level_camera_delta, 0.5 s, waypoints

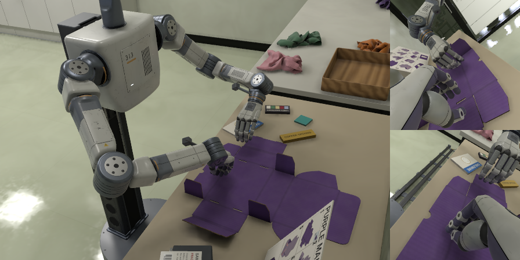R 6 923 1053, -19 98 11, 46 -1 89, 0, tips 12 46 121, 23 47 125, 3 51 125, -12 51 122, -28 53 109. L 122 893 1214, -15 95 -28, 46 32 83, 25, tips 15 -27 125, 21 -67 125, 4 -67 125, -13 -67 122, -27 -69 109. Base. Camera 964, -4 57 82, 100 7 0

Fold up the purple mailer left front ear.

R480538511503499506500t501497501i501503501m500499500l500501500 L467549540506501496501t500500500i500500500m500500501l500500500 B500500500
